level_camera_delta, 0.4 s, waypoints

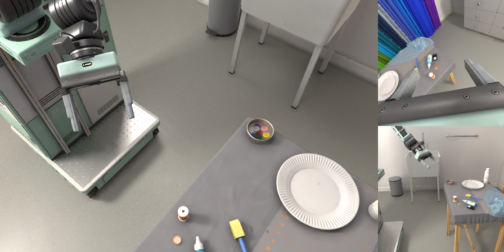R -166 481 348, 24 57 -78, -97 8 -24, 97. Camera 809, 1 82 57, 100 -1 0

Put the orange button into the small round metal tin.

R557584439511468512479
